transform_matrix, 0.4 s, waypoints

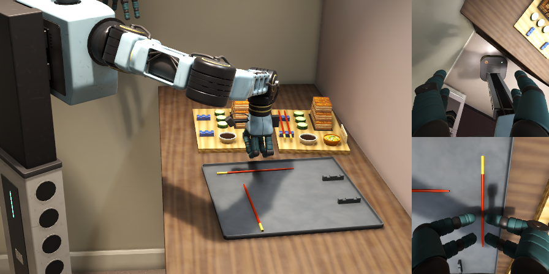R 370 -398 50, 0 0 -100, 51 86 0, 12, tips 19 -14 109, 19 14 109, -19 14 109, -19 -14 109. L 349 218 336, 0 0 -100, 0 -100 0, 112, tips 19 66 131, 19 -66 131, -19 -66 131, -19 66 131. Base. Camera -676 -1403 789, 59 69 -43, 76 -65 2
right matrix: -0.859 0.512 -0.004 0.370 0.512 0.859 0.003 -0.398 0.005 0.001 -1.000 0.050; gripper: 0.012; thumb: 0.019 -0.014 0.109; index: 0.019 0.014 0.109; middle: -0.019 0.014 0.109; ring: -0.019 -0.014 0.109
left matrix: 1.000 0.001 -0.002 0.349 0.001 -1.000 0.000 0.218 -0.002 0.000 -1.000 0.336; gripper: 0.112; thumb: 0.019 0.066 0.131; index: 0.019 -0.066 0.131; middle: -0.019 -0.066 0.131; ring: -0.019 0.066 0.131
base: 0.000 0.000 0.000

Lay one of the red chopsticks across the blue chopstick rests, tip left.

right matrix: -0.858 0.513 0.000 0.368 0.513 0.858 -0.006 -0.390 -0.003 -0.005 -1.000 -0.006; gripper: 0.015; thumb: 0.019 -0.015 0.109; index: 0.019 0.016 0.109; middle: -0.019 0.015 0.109; ring: -0.019 -0.016 0.109
left matrix: 1.000 0.001 -0.001 0.349 0.001 -1.000 -0.001 0.218 -0.001 0.001 -1.000 0.336
